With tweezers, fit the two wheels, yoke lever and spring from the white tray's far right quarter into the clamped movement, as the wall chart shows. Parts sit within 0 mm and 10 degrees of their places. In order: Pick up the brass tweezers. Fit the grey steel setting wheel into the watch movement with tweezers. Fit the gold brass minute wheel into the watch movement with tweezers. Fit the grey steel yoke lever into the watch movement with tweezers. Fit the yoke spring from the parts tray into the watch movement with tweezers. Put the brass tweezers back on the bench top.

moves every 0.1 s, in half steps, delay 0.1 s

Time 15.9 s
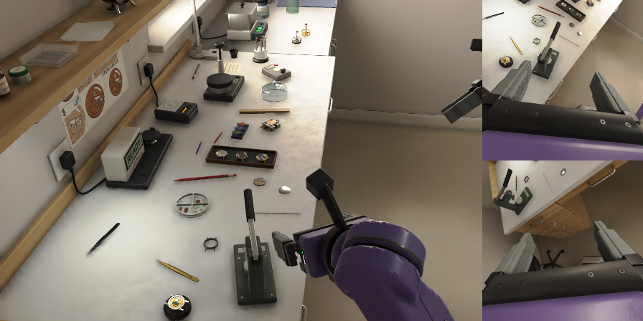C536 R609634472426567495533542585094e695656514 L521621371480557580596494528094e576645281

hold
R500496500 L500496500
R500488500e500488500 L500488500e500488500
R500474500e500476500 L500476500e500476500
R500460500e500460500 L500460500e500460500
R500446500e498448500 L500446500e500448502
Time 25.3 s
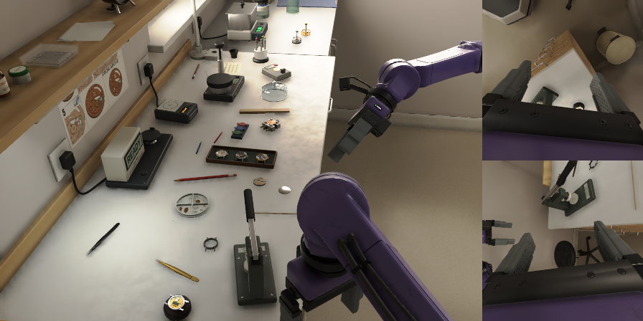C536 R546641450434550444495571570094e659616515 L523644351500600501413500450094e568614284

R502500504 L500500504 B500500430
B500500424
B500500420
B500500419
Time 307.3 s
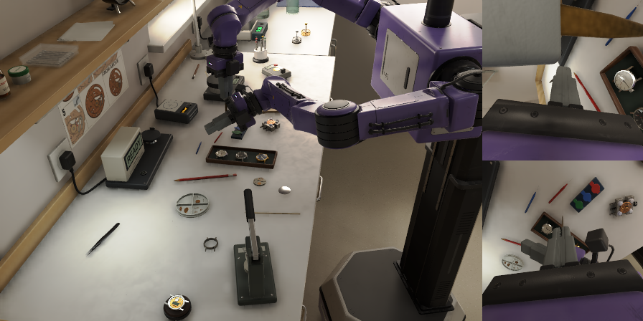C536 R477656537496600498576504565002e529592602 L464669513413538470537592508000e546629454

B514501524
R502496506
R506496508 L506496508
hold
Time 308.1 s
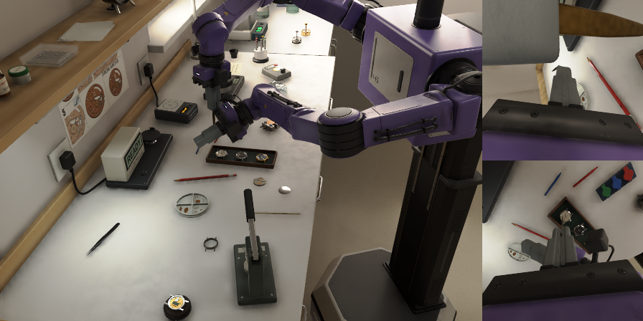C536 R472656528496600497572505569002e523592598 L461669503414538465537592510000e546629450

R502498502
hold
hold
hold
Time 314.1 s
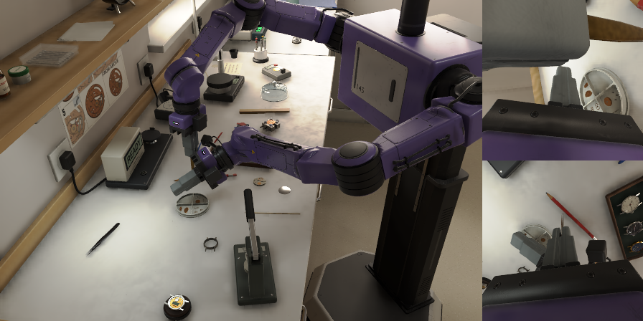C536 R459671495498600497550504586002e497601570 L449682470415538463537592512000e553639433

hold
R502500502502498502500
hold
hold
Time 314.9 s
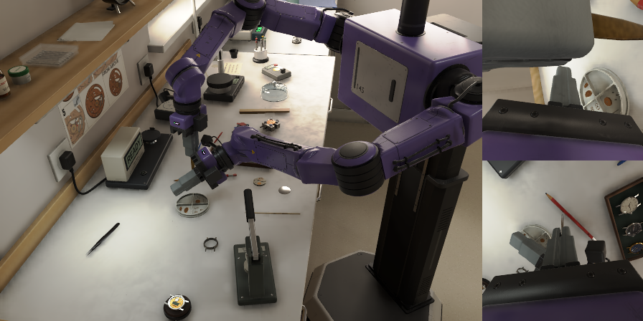C536 R459671495497600497550504587002e497601570 L449682470415538463537592512000e553639433

hold
hold
R502498498502498502500
hold
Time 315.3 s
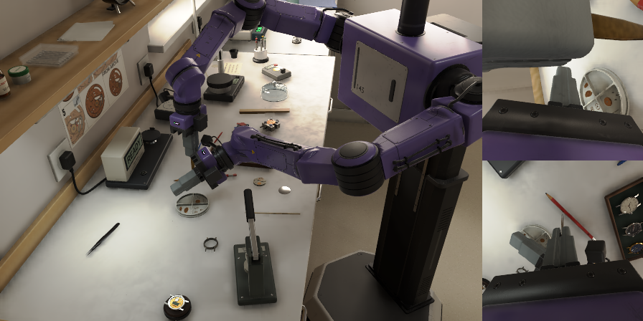C536 R459671495497600497550504587002e497600570 L449682470415538463537592512000e553639433

hold
hold
hold
hold
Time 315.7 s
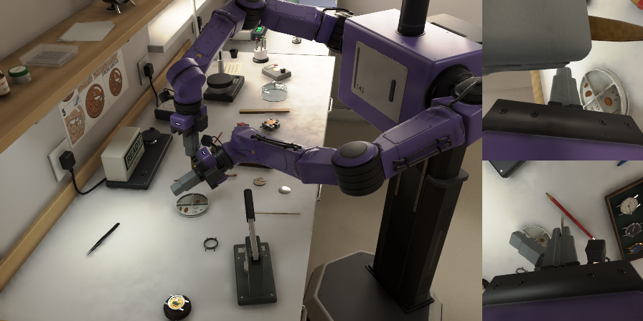C536 R460671495496600498549503587002e498600570 L449682470415538463537592512000e553639433

hold
hold
hold
R500500500500498498500
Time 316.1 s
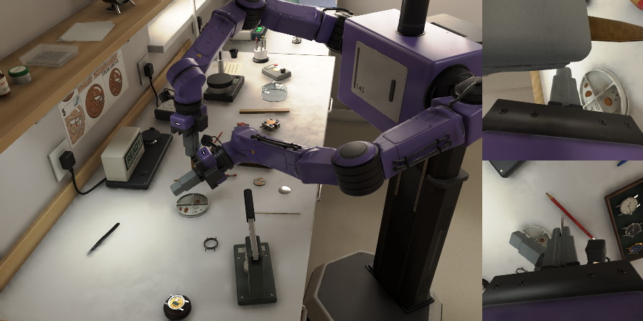C536 R460671495496600498549503587002e498600570 L449682470415538463537592512000e553639433

hold
hold
hold
hold
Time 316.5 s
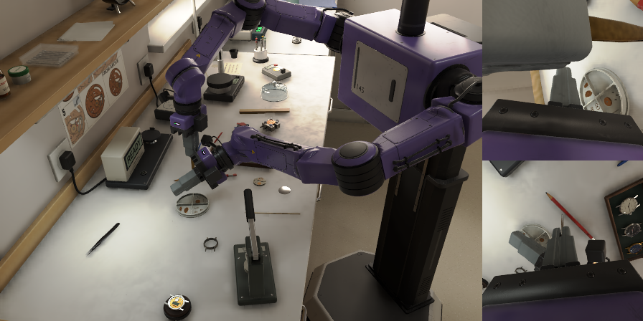C536 R460671495497600498548503588002e497600569 L449682470415538463537592512000e553639433

hold
hold
hold
hold
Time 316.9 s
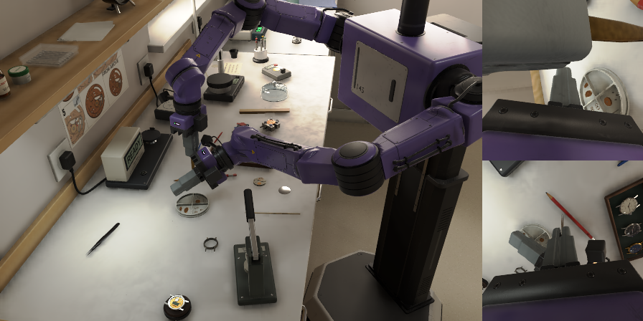C536 R460671495497600498548503588002e497600569 L449682470415538463537592512000e553639433

R498500500500500498500
hold
hold
hold
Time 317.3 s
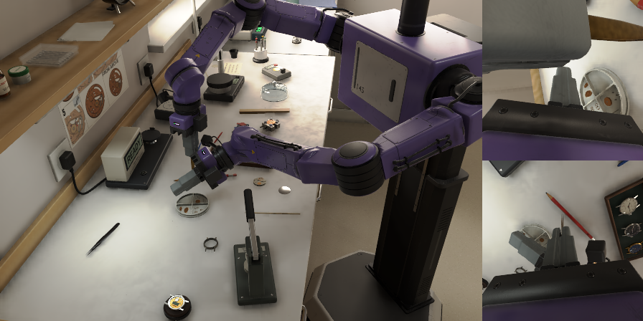C536 R459671495498600498548502588002e497601569 L449682470415538463537592512000e553639433

hold
hold
hold
hold
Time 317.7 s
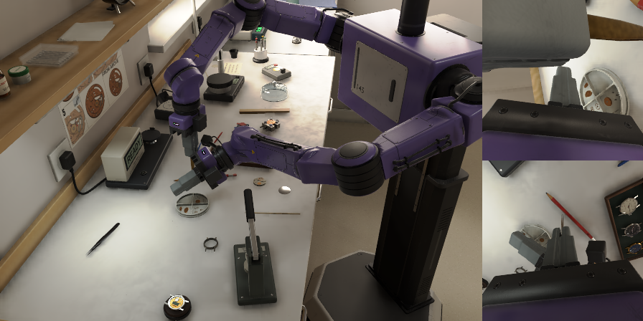C536 R459671495498600498548502588002e497601569 L449682470415538463537592512000e553639433

hold
R500502500
hold
hold
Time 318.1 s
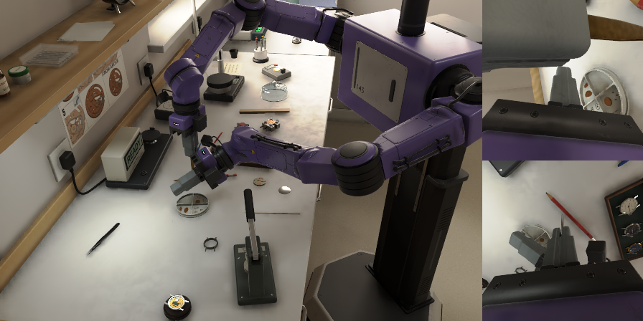C536 R459671495498600498548502588002e497601569 L449682470415538463537592512000e553639433

hold
hold
hold
hold
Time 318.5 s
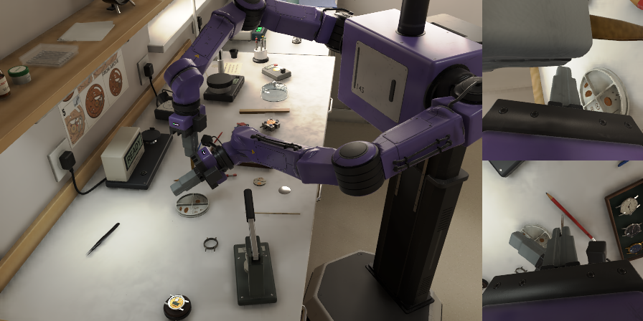C536 R459672495498600498548502588002e497601569 L449682470415538463537592512000e553639433

hold
R500500500500500500507
hold
hold
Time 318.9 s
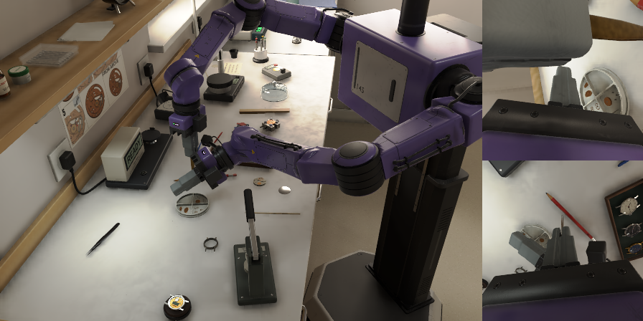C536 R459672495498600498548502588002e497601569 L449682470415538463537592512000e553639433

hold
hold
hold
hold
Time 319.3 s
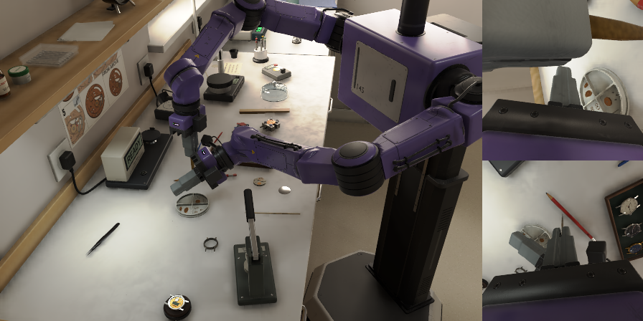C536 R459672495498600498548502588002e497601569 L449682470415538463537592512000e553639433

R500500500500500500504
hold
hold
hold
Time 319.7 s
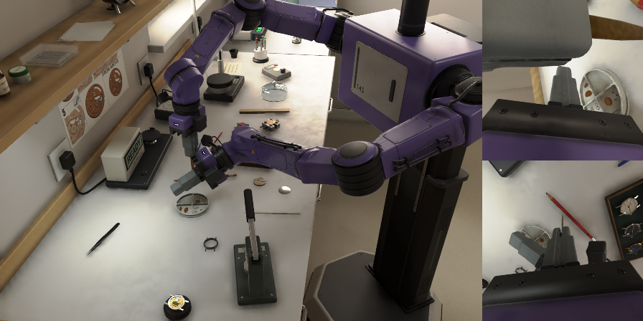C536 R459672495498600498548502588002e497601569 L449682470415538463537592512000e553639433

hold
R500500500500500500490
hold
hold
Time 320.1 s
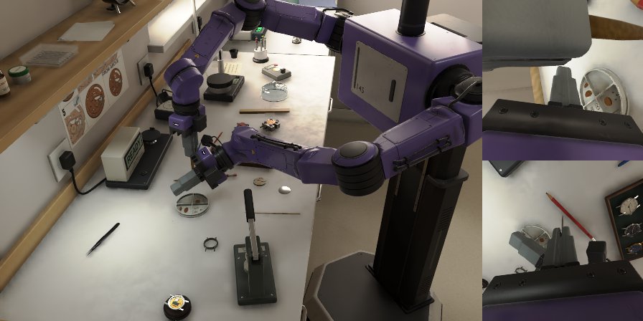C536 R459672495498600498548502588002e497601569 L449682470415538463537592512000e553639433

hold
hold
hold
hold
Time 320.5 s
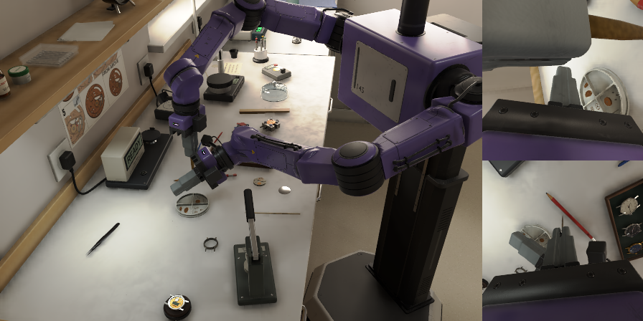C536 R459672495498600498548502588002e497601569 L449682470415538463537592512000e553639433

R500498500
hold
R500496500
hold
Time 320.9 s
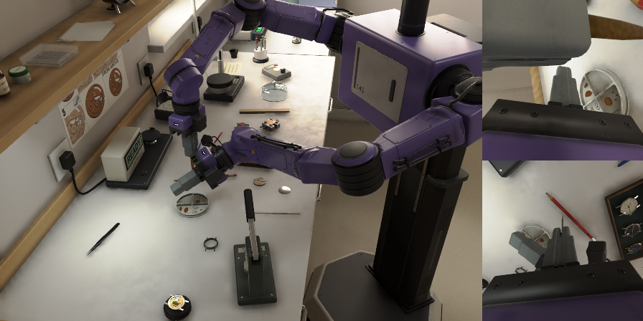C536 R459671495498600498548502588002e497601569 L449682470415538463537592512000e553639433

hold
hold
hold
hold
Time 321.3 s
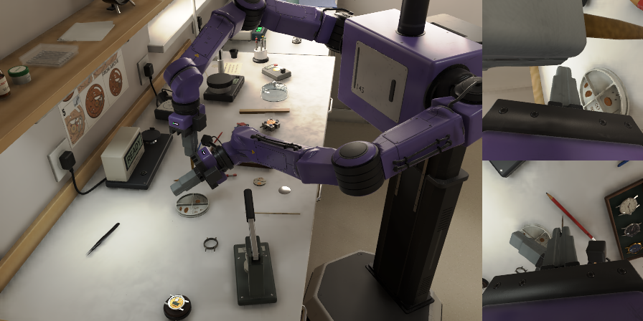C536 R459671495498600498548502588002e497601569 L449682470415538463537592512000e553639433

hold
R500496500
R500492500
R500488500
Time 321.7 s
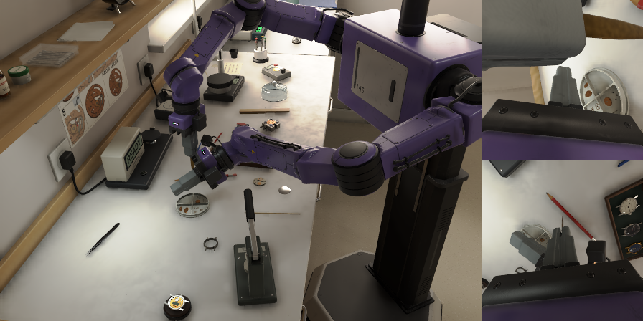C536 R459671495498600498548502588002e497601569 L449682470415538463537592512000e553639433

R500488500
R502490500
hold
hold
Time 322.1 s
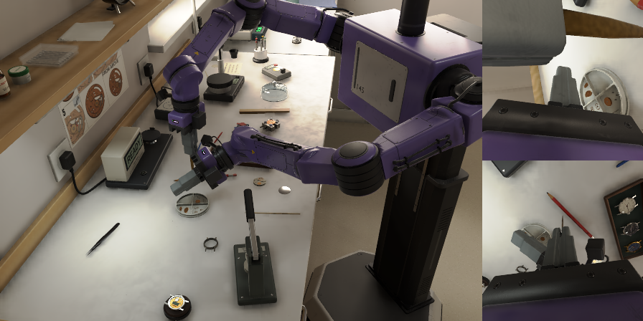C536 R459669495498600498548502588002e498600569 L449682470415538463537592512000e553639433

hold
R500500500
hold
hold
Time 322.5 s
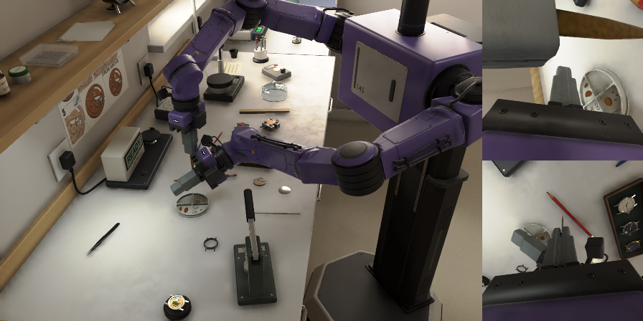C536 R459669495498600498548502588002e498600569 L449682470415538463537592512000e553639433

R500496500 L500496500
R500492500 L500492500
R500484500 L500484500
R500478500 L500478500
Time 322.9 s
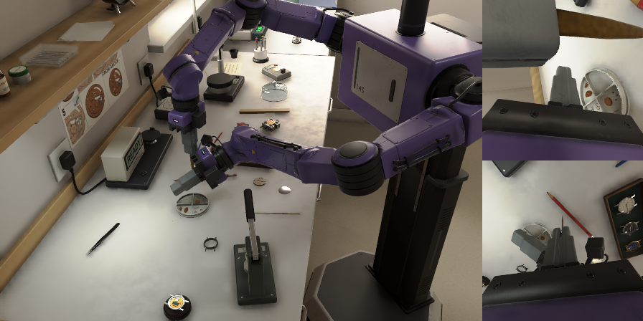C536 R459669495498600498548502588002e498599569 L448681470415538463537592512000e553639433

R500474500 L502474500
R500470500 L502472500
R500468500 L502468502
R502468500 L500468500
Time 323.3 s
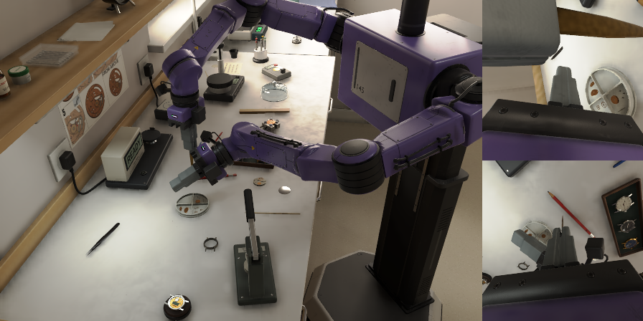C536 R459665495498600498548502588002e498597569 L449678470415538463537592512000e553636432

R502470500 L500470500
R500476500 L500476500
R500480500 L500482500
L500486500
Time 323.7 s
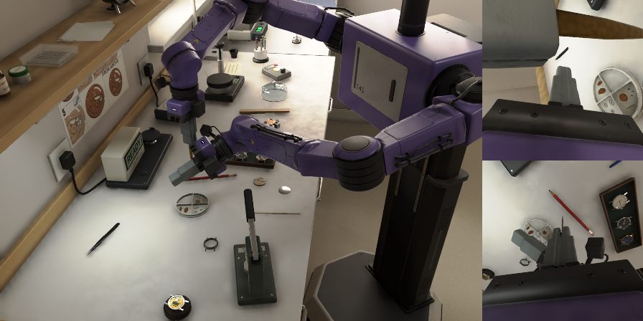C536 R459661495498600498548502588002e499596569 L449673470415538463537592512000e552635431

R500492500
hold
hold
hold
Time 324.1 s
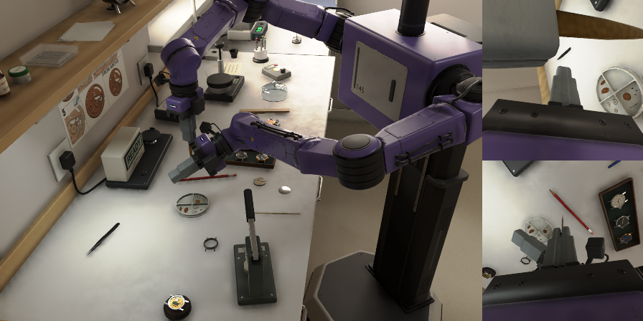C536 R459659495498600498548502588002e499595569 L449672470415538463537592512000e552634431

B500500499
B496500493
B490500481
R502498504 B483501465
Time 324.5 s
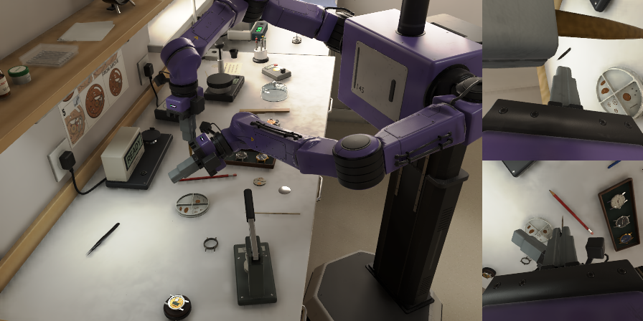C536 R459659495498600498549502587002e500595570 L448672471415538464537592512000e552634431

R504496508 L504496508 B476501451
L502496510498502500500 B470502440
R502498506 B465502431
L502498504 B462503425
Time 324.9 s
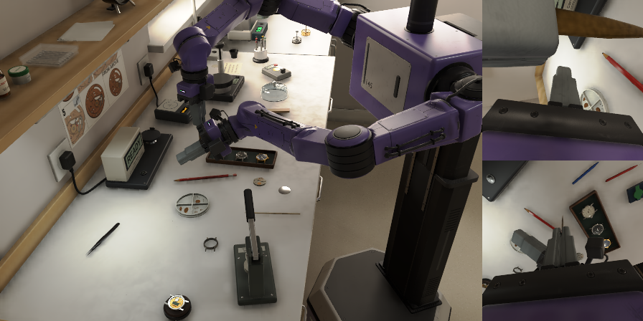C536 R467659522498600499561502579002e522595593 L452672500411538477538592505000e549634447

B460503423
R504498500 B460503422
B462503426
B465502431
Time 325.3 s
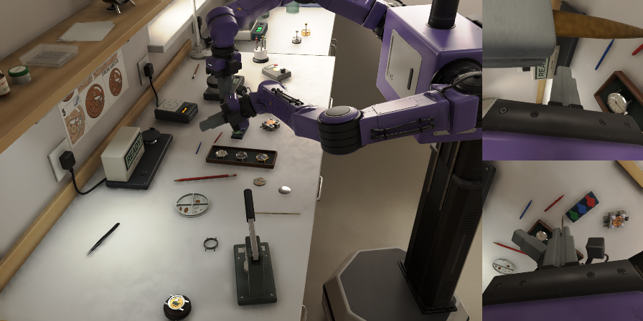C536 R483659555498600499575502566002e546595611 L464672535408538495539592497000e548634463

B469502440
B474502450
L498502496 B480501462
R496502498 L498502496 B488501478
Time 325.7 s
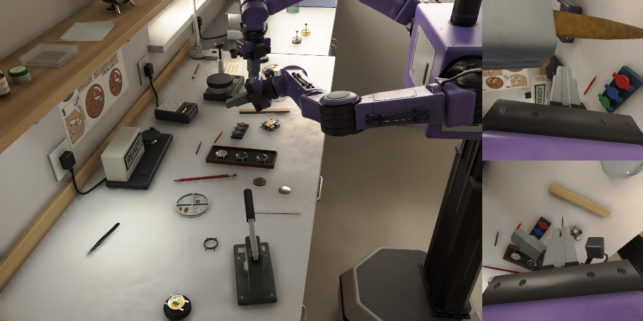C536 R503659581497600499586503551002e575595625 L481672566408538512537592490000e550634479

R494502496 L496502494 B495500491
R492502494
R494502494
L498500498
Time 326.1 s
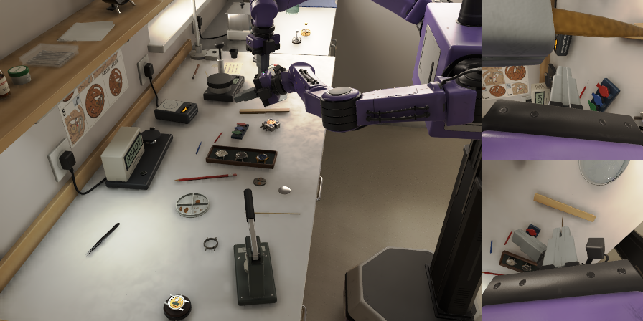C536 R508659586498600499588502548002e582595627 L486672571409538516537592489000e552634482

hold
hold
hold
hold
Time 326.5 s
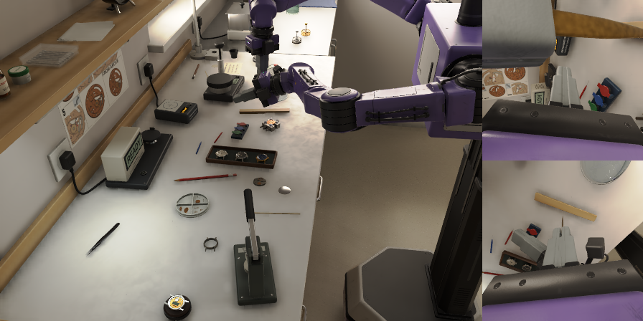C536 R508659586497600499588503547002e582595627 L486672571409538516537592489000e552634482

hold
hold
hold
hold
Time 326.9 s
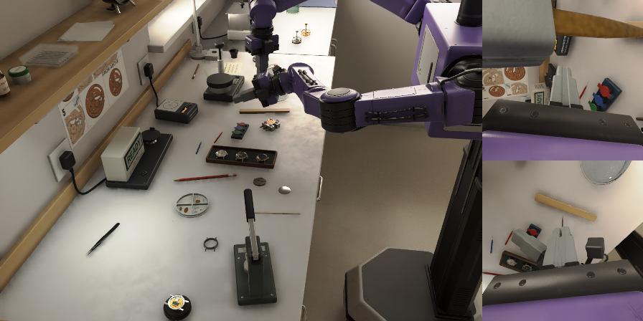C536 R508659586498600499588502547002e582595627 L485672571409538516537592489000e551634482

hold
L500500500
R500504500500498500500 L500500504500504500500
R498518498500494498500 L496502512498516500500
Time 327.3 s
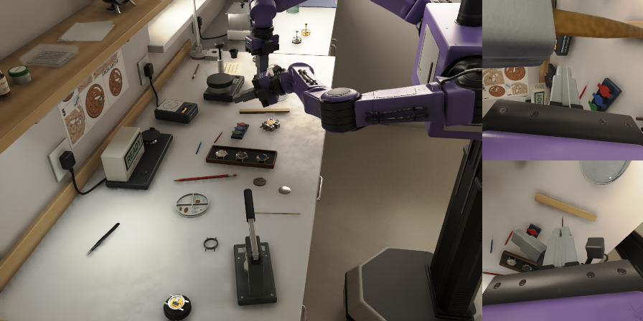C536 R508659586498600499588502547002e582595627 L485672571409538516537592489000e551634482

R498532496502490496500 L491506522496530502500
R496540492502490496500 L487508529494542502500
R496542488502492496500 L485510533494546502500
R497538486 L483510535494550502500
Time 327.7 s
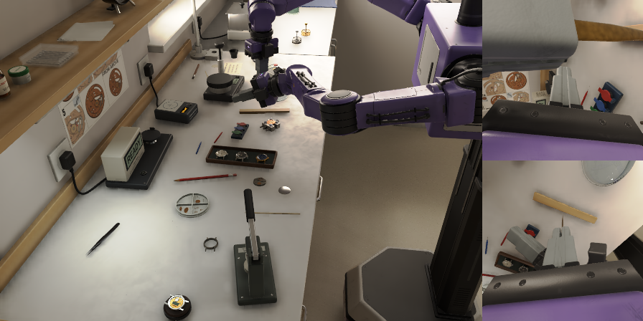C536 R507663585499600500586501551002e580598625 L484673574412538528534592482000e551635478

R500532488 L487512537494550502500
R500522492 L489516534494548502500
R500512496 L493518530496540502500
L495520524496530500500
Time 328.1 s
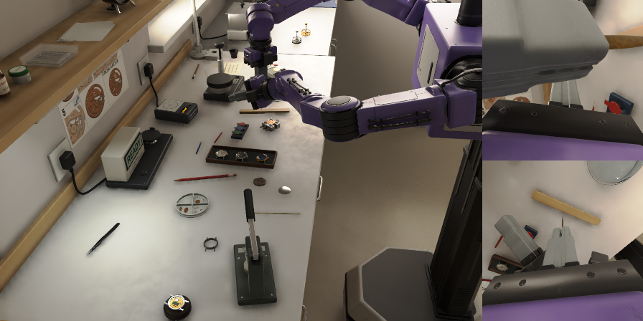C536 R507668584500600500585500552002e579600624 L482675580421539548527592471000e551636475

L497524518498520500500
L498530512e506522506
L500532510500506500500
L502526506
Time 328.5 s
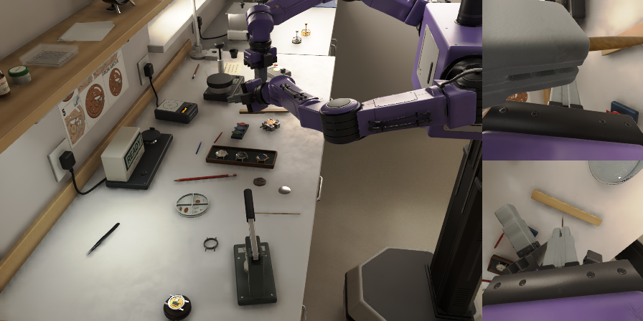C536 R507669584500600500585500552002e579600624 L481678582426539555524591467000e552638476

hold
hold
hold
hold
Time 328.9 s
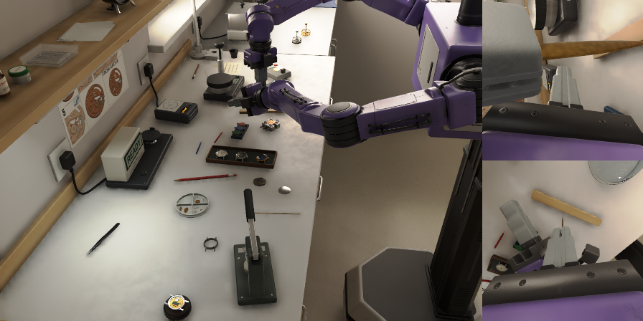C536 R507669584500600500585500552002e579600624 L481681583427539556524591467000e552640477

hold
hold
R502504502498496502509
R506508504498492504500
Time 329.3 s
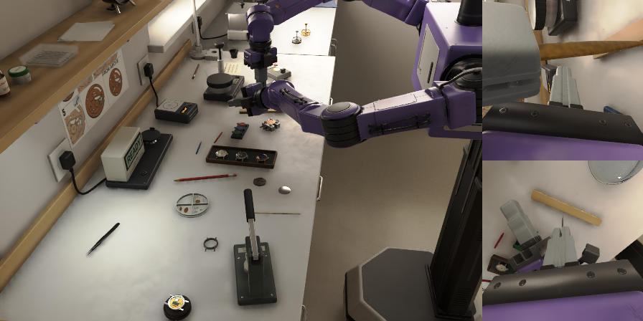C536 R507669584500600500585500552002e579600624 L481681583427539556524591467000e553640477

R508514506498488504500
R508514508498488504500
R506510506498490502500
R502506504
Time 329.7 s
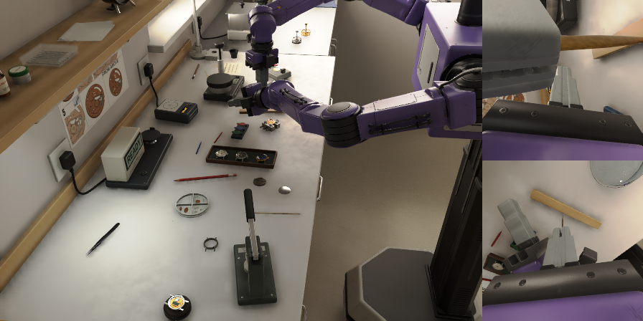C536 R508670584498600499582502556002e580600627 L482681583427539556524591467000e552640477

R500502502498498500509
hold
R500500500500500500500
hold
